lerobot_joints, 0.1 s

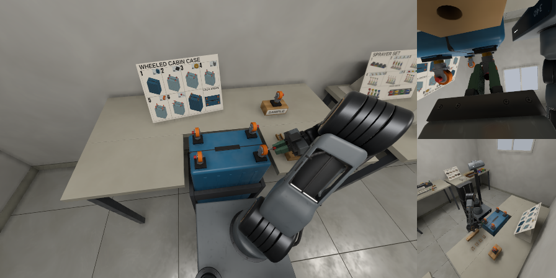R joints 49 30 109 34 94 24, 343 -165 83, -3 87 -49, -100 -4 -1, 13. Torso joints 389. Base. Head -5 52. Camera 15 159 610, 61 -6 -79, -9 -100 0
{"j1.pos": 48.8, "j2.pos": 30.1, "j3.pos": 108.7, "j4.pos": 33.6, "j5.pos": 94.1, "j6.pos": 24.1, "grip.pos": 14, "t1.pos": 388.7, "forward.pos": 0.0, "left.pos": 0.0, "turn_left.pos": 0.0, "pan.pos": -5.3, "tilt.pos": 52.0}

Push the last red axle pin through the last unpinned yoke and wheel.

{"j1.pos": 48.5, "j2.pos": 29.6, "j3.pos": 109.5, "j4.pos": 33.7, "j5.pos": 93.7, "j6.pos": 24.1, "grip.pos": 0, "t1.pos": 388.7, "forward.pos": 0.0, "left.pos": 0.0, "turn_left.pos": 0.0, "pan.pos": -5.4, "tilt.pos": 52.0}
